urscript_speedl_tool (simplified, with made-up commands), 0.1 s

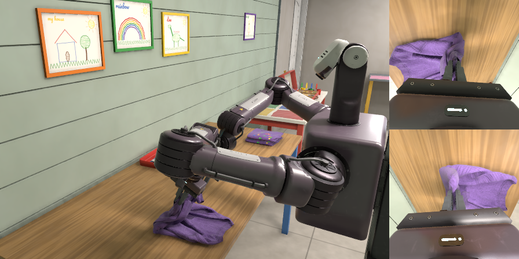R 24 572 1082, -40 90 18, 78 43 -46, 8. L -51 572 973, -34 90 27, -77 -43 47, 7. Base. Camera 1486, 0 31 95, 100 0 0

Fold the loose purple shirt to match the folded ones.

right: speedl(in_tool([0.003, 0.082, 0.019, 0.17, 0.00, -0.01]), a=5)
right: rq_move(239)
left: speedl(in_tool([0.001, -0.085, 0.013, -0.17, 0.00, 0.01]), a=5)
left: rq_move(245)
set_base([0.000, 0.000, 0.00])
